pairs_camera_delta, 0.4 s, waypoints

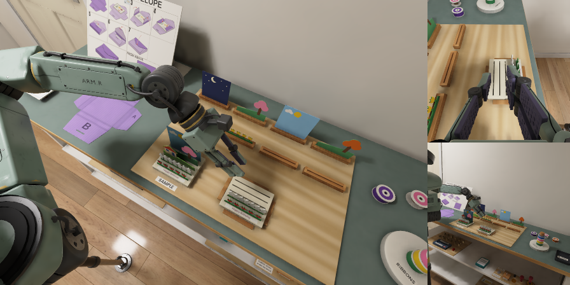R 56 54 491, 63 67 39, -47 73 -49, 25. Base. Camera 583, 6 -53 -84

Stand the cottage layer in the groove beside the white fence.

position x=-78 y=-127 z=+71 rotation rx=+0.6 ry=-1.0 rz=+0.9 grip=+1 | base forward=+0 left=+0 turn_left=+0.0
